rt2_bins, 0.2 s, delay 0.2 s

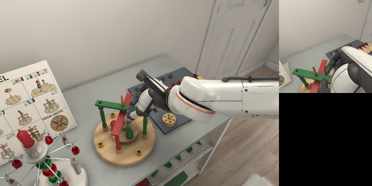R 546 215 188, 40 49 -78, 70 -71 -9, 7, tips 25 46 155, 25 85 157, 9 63 92, -14 60 82, -31 58 74. Base. Camera 188 417 644, 61 -40 -68, -55 -84 1

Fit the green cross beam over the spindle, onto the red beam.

0 128 127 126 128 128 128 255 128 128 128 128 128 128 128 128 128 128 128 128 128 128 128 128 128 128
